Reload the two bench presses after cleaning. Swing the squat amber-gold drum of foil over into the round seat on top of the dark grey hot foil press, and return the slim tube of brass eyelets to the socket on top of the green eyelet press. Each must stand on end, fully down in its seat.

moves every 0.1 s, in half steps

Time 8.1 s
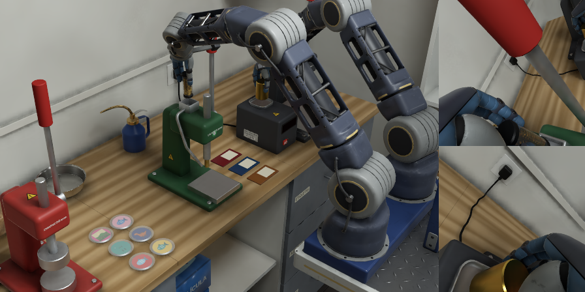C532 R533721704500600500454500589037t513515604i518563605m504565606r489558602e578626624 L476681636514599504527500404019t513477604i518447605m503445606r490451602e527615550

hold
hold
hold
R500508500 L501502496
R500518500 L503506496
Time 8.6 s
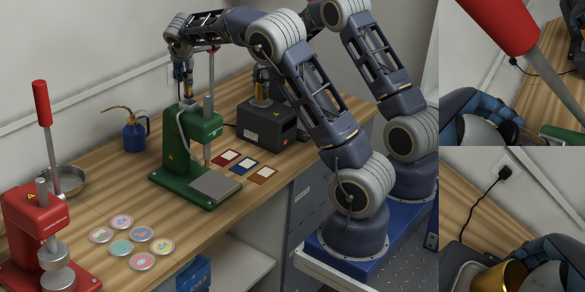C532 R533722705500600500454500589037t513515604i518563605m504565606r489558602e577626625 L476682636514599504527500404019t513477604i518447605m503445606r490451602e527615550

R500520500 L503508496t499489497m501506498
R502516498 L503508496
R502514498 L503506496
R500510498 L502504498
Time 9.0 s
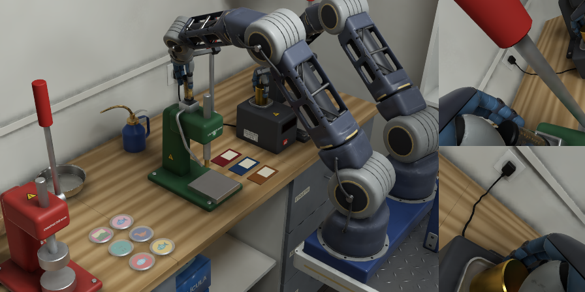C532 R533726705500600500454500589037t513515604i518563605m504565606r489558602e577628627 L476684635514599504527500404019t512478604i518447605m503445606r490451602e526615550

R500504498
hold
R501502496500498500500 L500498498
Rt501522495m500491498
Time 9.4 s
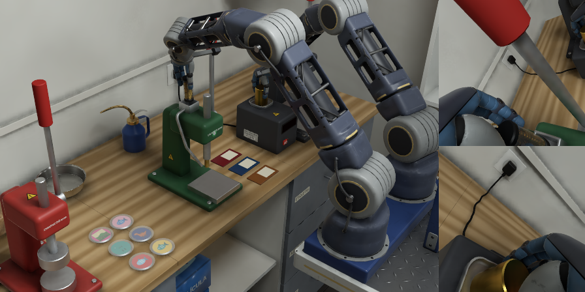C532 R532727705500600500454500589037t513515604i518563605m504564605r489558602e577629627 L476684635514599504527500404019t512478604i518447605m503445606r490451602e526615550

hold
R502498498500500500500 Lt501488497i500505499
hold
hold
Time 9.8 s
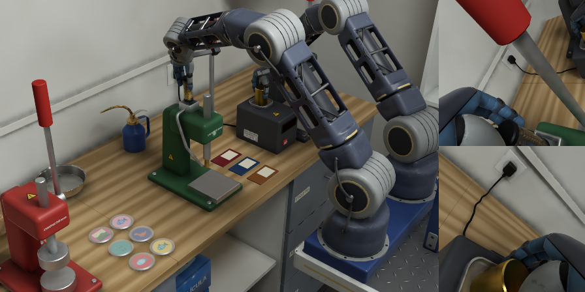C532 R533727705500600500454500589037t513515604i518563605m503564605r489558602e577629627 L476684635514599504527500404019t512478604i518447605m503445606r490451602e526616550

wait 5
Rt501521495m500492498
Rt501510498i500494499m500496499 L502500498
Rt500499500i500501500m500501500 L502506498t502489497
Rt500498500i500502500m500502500r500503500 L502508498
Rt500496500i500504500m500504500r500505500 L502508498
